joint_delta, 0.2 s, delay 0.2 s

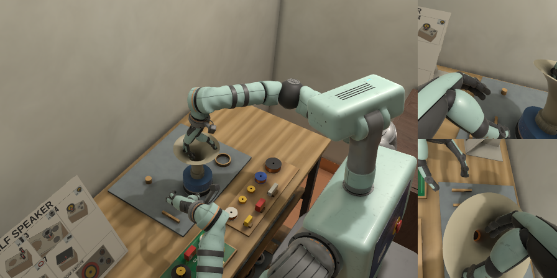R joints 86 35 -59 78 116 -111 56, 533 -66 190, -37 -29 -88, 69 55 -47, 66, tips 14 -1 104, 18 79 106, 3 78 105. L joints 27 31 -32 127 26 -82 130, 498 76 139, 42 -71 -57, -86 -51 1, 58, tips 12 -4 105, 18 -75 106, 4 -74 105. Torso joints 239. Base. Camera -82 744 1236, 42 -58 -70, -81 -58 -1

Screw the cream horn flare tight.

R515555523534570462537514t502495500i500507500m497517498 L498500499502498499501501t500501500i500500500m500500500 B500500500
